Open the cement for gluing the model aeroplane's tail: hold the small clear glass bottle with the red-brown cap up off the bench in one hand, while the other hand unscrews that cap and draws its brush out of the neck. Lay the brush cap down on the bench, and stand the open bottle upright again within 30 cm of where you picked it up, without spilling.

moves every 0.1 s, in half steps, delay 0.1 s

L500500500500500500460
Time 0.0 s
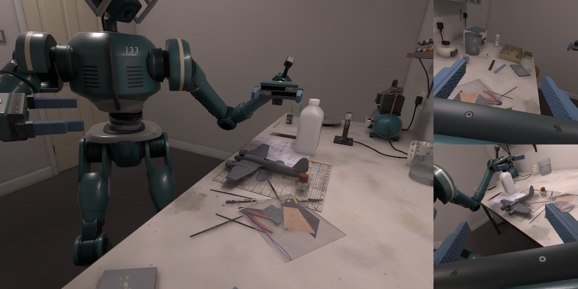C521 R434530375583507555553515417110e344560397 L541527424467507406406501533110e515568518

L498502494498500494460
L496508486498498486460
L493516475499496473464
L490524461497494457500
L487530450496492439500
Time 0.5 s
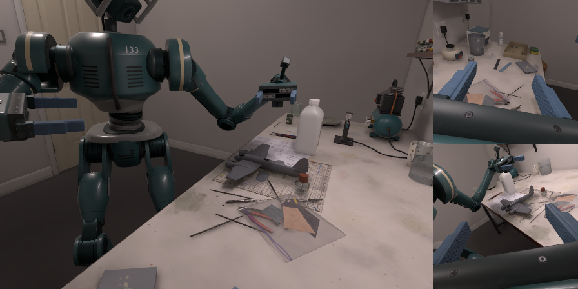C521 R434530376583507555553515417110e344560397 L540530418472511405407520530072e515569517

L485534444499490426500
L485532442503488417500
L485528444505486410500
L486526448510486406500
L487524452516488405500
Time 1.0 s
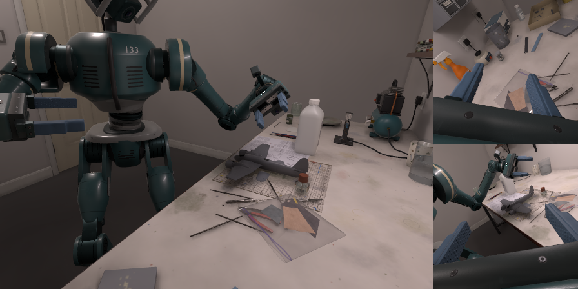C521 R434530376583507555553515417110e344560397 L536538403498527404444580524063e519567516

L488520456524490405500
L489518459533490404500
L492516463540492409500
L496514470542494416500e567434433
L500512475547496421500e539470411
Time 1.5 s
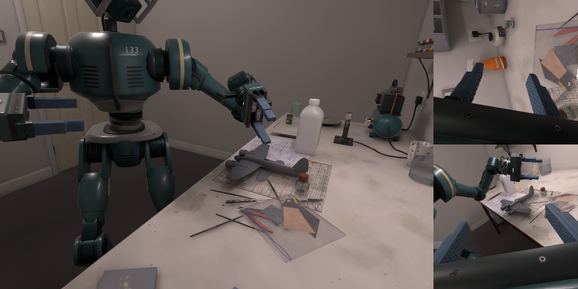C521 R434530375583507555553515417110e344560397 L533543394531540414510589545063e531557508

L498512478556500423500e519492392
L496512478565504427500e510492381
L497514482575506431500e507482384
L498514486581510437500e502472392
L501514489585514444500e500464407
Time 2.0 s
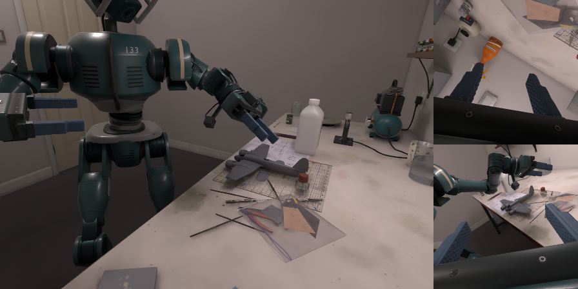C521 R434530375583507555553515417110e344560397 L534547388564552443557518580063e537549476

L505514495585516453500
L506510498568516468500
L506510500555514479500
L504508499545514484500e509454473
L504510501551516482500e522416475
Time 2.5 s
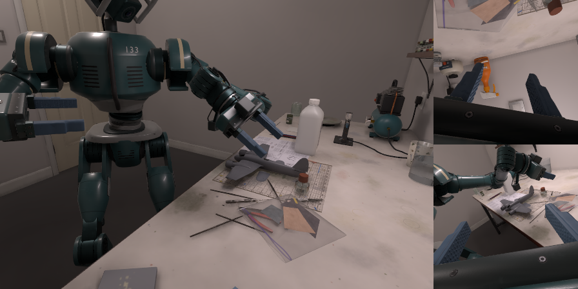C521 R434530375583507555553515417110e344560397 L535550387574559468563455563063e537540462

L512512507568522482500e522394475
L520518511584528482500e512408476
L523522517591534484500e503432479
L524526521591540490500e501454489
L527528524590544495500
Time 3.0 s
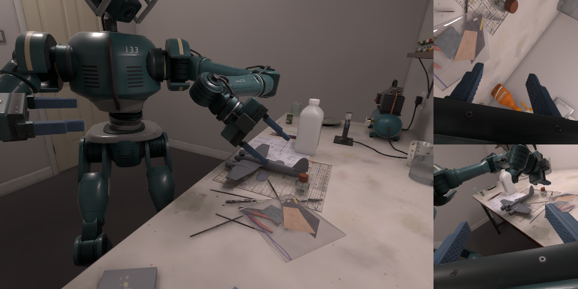C521 R434530375583507555553515417110e344560397 L540555391578562492562421496063e540519456

L530530527588548495500
L533534531588552495500
L538538535586556496500
L544542540583560494500
L545544544581562493500
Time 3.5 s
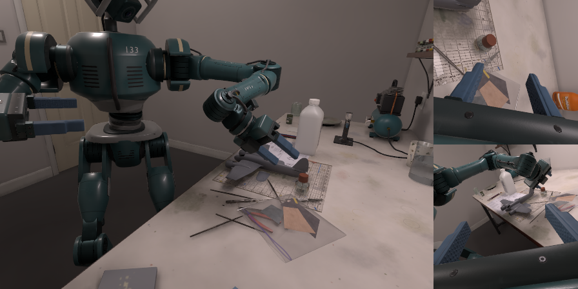C521 R434530375583507555553515417110e344560397 L548563398580560503541450424063e542517459

L542542543573558493500
L536536536558548493500
L528528526540536494500e507494527
L519518516523524494500
L508508508510510497500
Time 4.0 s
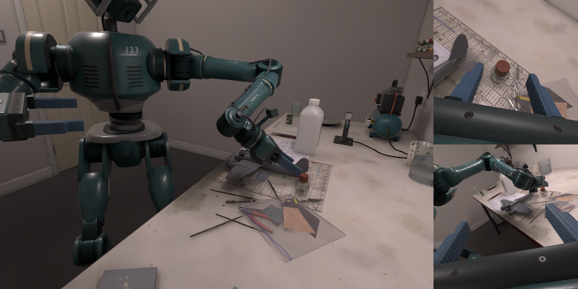C521 R434530375583507555553515417110e344560397 L558573408584555498499497400063e545516470

hold
L500500500500500500500
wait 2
L506510498500500500491
L512524499
L520544499
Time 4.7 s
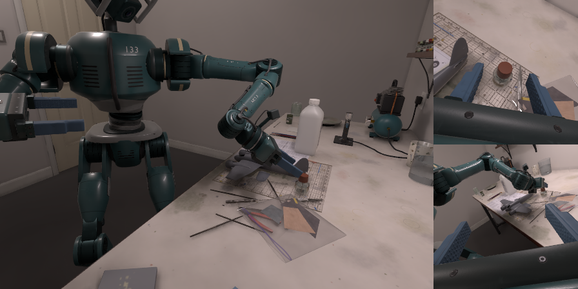C521 R434530376583507555553515417110e344560397 L559575408584554497496500400058e545517471

L526556497
L526556497
L524546498
L516532500
L508520500
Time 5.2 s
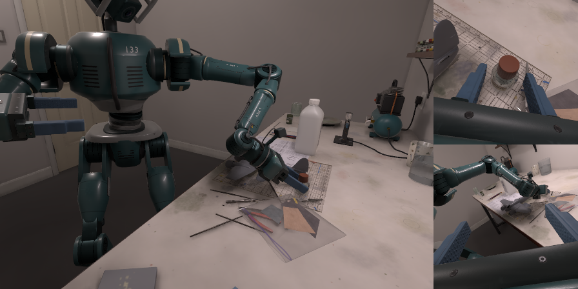C521 R434530376583507555553515417110e344560397 L566588408584554497496500400054e545521469

hold
L502502499
L502500499500500500460
L500500500500500500460
L498500501500500500460
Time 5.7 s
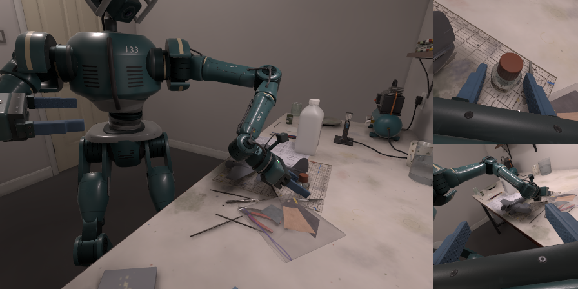C521 R434530375583507555553515417110e344560397 L566589408584554497496500400045e545521469

L500500500500500500460
hold
hold
hold
hold
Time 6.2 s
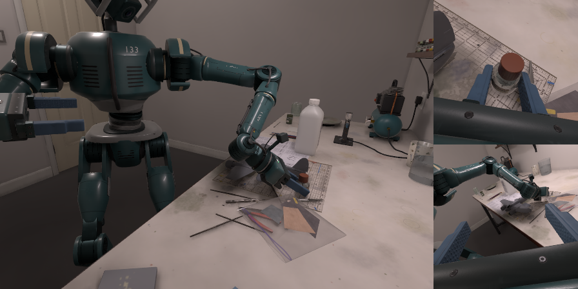C521 R434530375583507555553515417110e344560397 L566589408584554497496500400038e545521469

R499502498499502502460 L500488500
R499504496495506505460 L498474499
R498508492490510509460 L491456496500502500500
R499512490487514514500 L481446492500506500500
R499516488484518519500 L460448484500514500500e503476503
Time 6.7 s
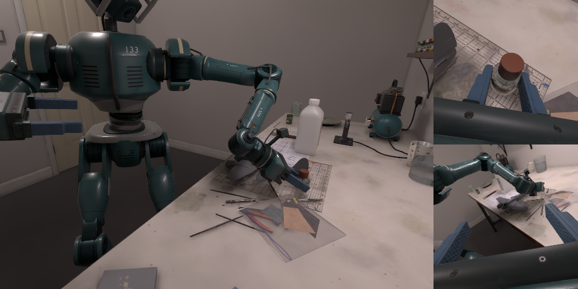C521 R433532374586514550548513413110e341559397 L565583407584554496495500400038e545519471

R498516486483520521500 L439456473500520500500
R498516484483520523460 L414472463500528500500
R498518484486520524460 L397486455500532500500
R497518482486520526460 L388494453500536500500
R496518485486520526463 L386496452500538500500
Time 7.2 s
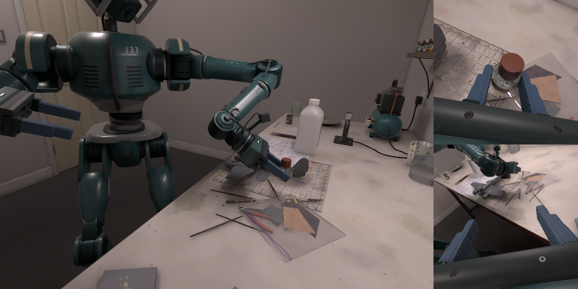C521 R433536371588535532531509405081e336555395 L548575400581555479475500403038e544517467

R498516484486520526500 L384496452500538500500e475498438
R496518485488520526500 L384496452500538500500
R496518485491518527500 L386496452500538500500
R496518485493518527500 L384496452500538500500
R498516486494518524500 L386494452500538500500
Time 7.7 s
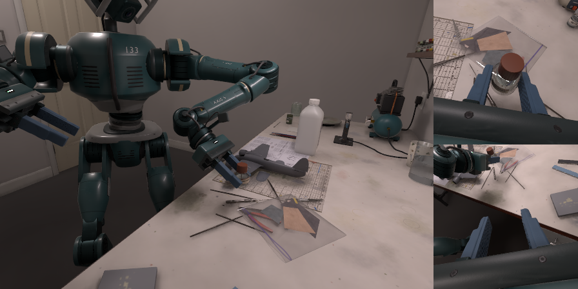C521 R432540367580558512513503401044e333548392 L517574387569554453444500417038e538517451

R501518487494516524500 L384496452500538500500
R506520490495512520500 L382496455500540500500e456498443
R509522494497508513500 L383494457500544500500e458490449
R512524497500504506500 L383492458501546502500
R516524498 L380494461501550502500
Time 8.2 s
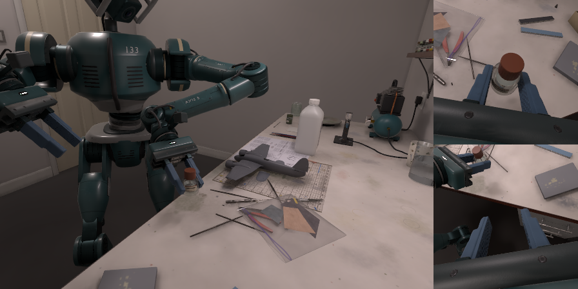C521 R433546364569572500500500400044e335543389 L487572375548554431418500443038e527518436

R518524499 L381492463500554500500
R517526502 L381492465500556500500
R515524502 L388492468500552500500
R515520500 L404494472500546500500
R512516499 L426494480499536502500e484488488
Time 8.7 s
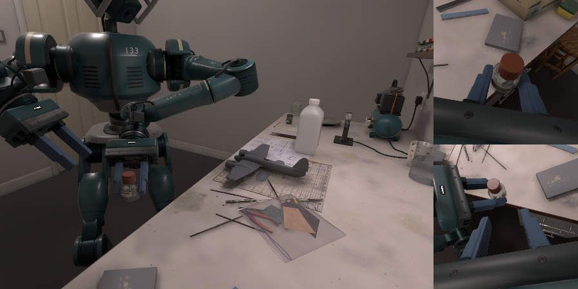C521 R438552364568573499499500400044e339547389 L453571364509555417400501490038e516516426

R508512500 L449496487499526502500
L473498493500514500500
hold
hold
hold
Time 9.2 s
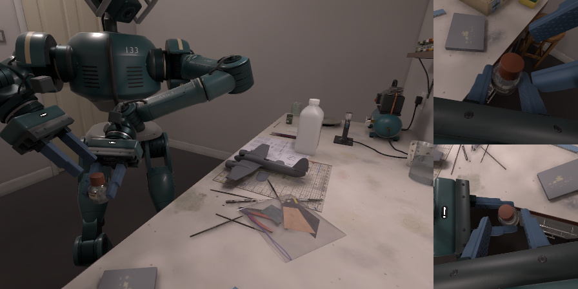C521 R439554364568573499499500400044e339547390 L444570361495555416400500506038e514514425

hold
R506506500500500500491
R512514499
R518522499
R523526500
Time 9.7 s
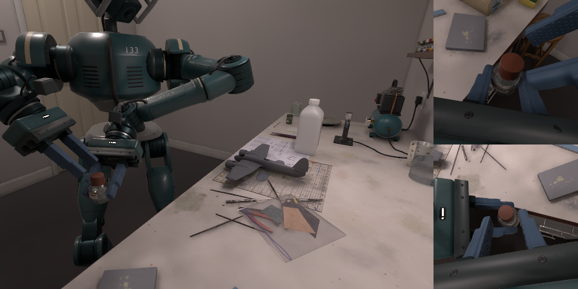C521 R441556363568573499499500400035e340548390 L444570362495555416400500506038e514514425

R521522501
R515514500
hold
R502504499
hold
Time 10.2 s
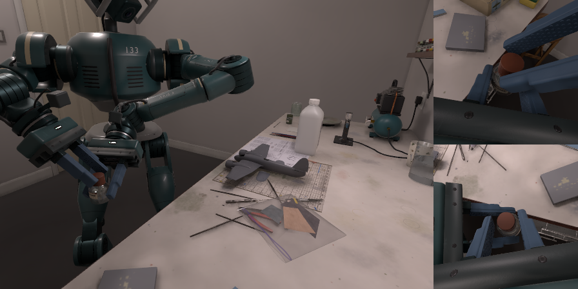C521 R445560364568573499499500400035e343550390 L444570362495555416400500506038e514514425

R500500500500500500465
hold
hold
hold
hold
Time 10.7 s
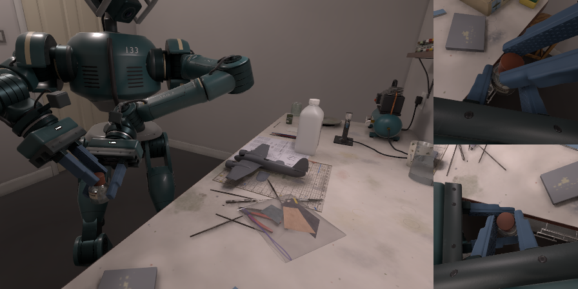C521 R445560364568573499499500400026e343550390 L444570362495554416400500506038e514514425

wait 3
R500500500500492500500 L500500500500508500500
R500500500500484500500 L500500500500516500500
R501500502500470500500 L498500501500530500500
R499498502500456500500 L498500501500544500500
R499498504500444500500 L499498502500556500500
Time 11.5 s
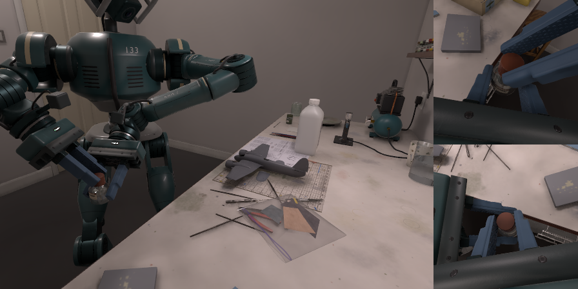C521 R445561363568573510514500401026e346549389 L443570361483555418402500521038e520512429

R499498504501440502500 L499500502500562500500
R499498504501436502500 L499500502500564500500
R497498505500436500500 L499500502500564500500
R497498505500434500500 L499500502500566500500
R495498505501436502500 L499500502500564500500
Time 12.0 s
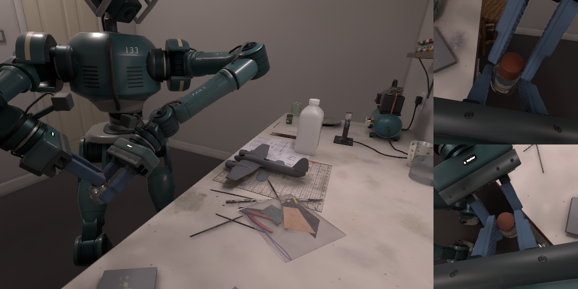C521 R445561364555573541560499420026e357544385 L442570362445554437425500566038e526504435

R497498505501434502500 L501500502500564500500
R497498505501436502500e583438493 L503500503499562498500
R495500503502440501500 L502500501499558498500e470512471
R494500502502448501500e579438508 L502500501499552498500
R495502503502460501500e562446508 L502504501499540498500e484534479
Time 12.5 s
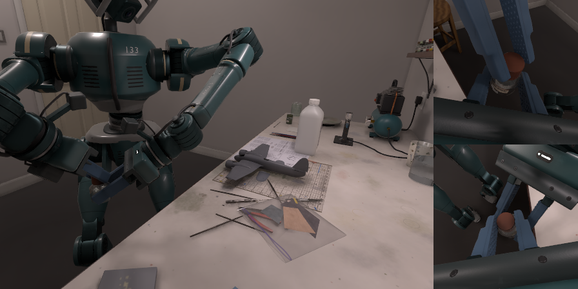C521 R444560365521573565595499470026e382527383 L442570363418554481477499597038e516500428

R494500502501472502510e548450508 L502502499499526498500
R496500501501486502500 L503502497499512498500
hold
L500500500500502500500
L500500500500500500500
